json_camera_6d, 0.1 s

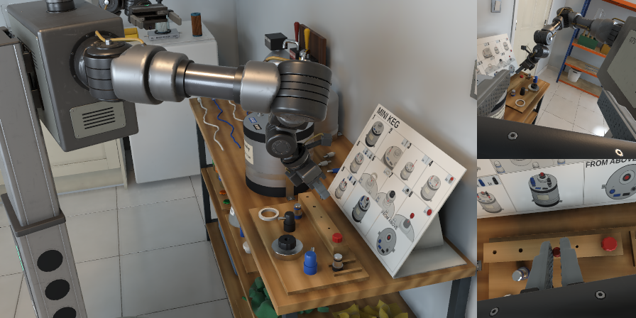R 213 83 1363, 55 64 54, 35 41 -84, 11. L -234 -405 1603, 48 47 -74, -88 20 -44, 110. Camera 833, -5 -89 -45
{"right": {"position": [0.213, 0.083, 1.363], "rotation": [0.759, -0.651, -0.005, 0.346, 0.411, -0.844], "gripper": 0.011}, "left": {"position": [-0.234, -0.405, 1.603], "rotation": [0.062, -0.860, -0.506, -0.875, 0.197, -0.442], "gripper": 0.110}}

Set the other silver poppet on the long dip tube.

{"right": {"position": [0.188, 0.026, 1.376], "rotation": [0.722, -0.685, 0.092, 0.466, 0.384, -0.797], "gripper": 0.008}, "left": {"position": [-0.234, -0.405, 1.603], "rotation": [0.062, -0.860, -0.506, -0.875, 0.197, -0.442], "gripper": 0.110}}
